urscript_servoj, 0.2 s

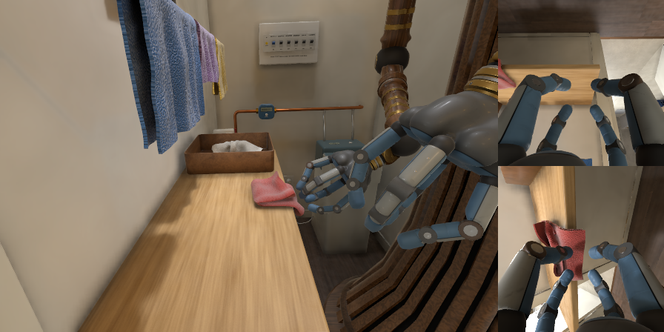R joints -70 -20 -2 88 -63 -64 -35, 389 3 860, 84 0 -55, -39 71 -59, 46, tips 0 -33 179, 33 0 179, 0 33 179, -33 0 179. L joints -56 -59 24 132 -3 -52 4, 358 330 1003, 53 0 -85, -60 70 -37, 55, tips 0 38 179, 38 0 179, 0 -38 179, -38 0 179. Torso joints 666. Base. Camera 534 632 1202, 3 -93 -36, -100 -2 -3
servoj([-1.2230, -0.3465, -0.0311, 1.5332, -1.1022, -1.1132, -0.6132]) # right
rq_move(194) # right
set_thumb([0.000, -0.033, 0.179]) # right
set_index([0.033, 0.000, 0.179]) # right
set_middle([0.000, 0.033, 0.179]) # right
set_ring([-0.033, 0.000, 0.179]) # right
servoj([-0.9719, -1.0366, 0.4219, 2.2971, -0.0510, -0.9045, 0.0622]) # left
rq_move(183) # left
set_thumb([0.000, 0.038, 0.179]) # left
set_index([0.038, 0.000, 0.179]) # left
set_middle([0.000, -0.038, 0.179]) # left
set_ring([-0.038, 0.000, 0.179]) # left
set_torso([0.666])
set_base([0.000, 0.000, 0.0000])

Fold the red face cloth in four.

servoj([-1.2271, -0.3405, -0.0360, 1.5063, -1.1394, -1.1169, -0.5751]) # right
rq_move(184) # right
set_thumb([0.000, -0.036, 0.179]) # right
set_index([0.037, 0.000, 0.179]) # right
set_middle([0.000, 0.037, 0.179]) # right
set_ring([-0.037, 0.000, 0.179]) # right
rq_move(182) # left
set_thumb([0.000, 0.037, 0.179]) # left
set_base([0.000, 0.000, 0.0002])
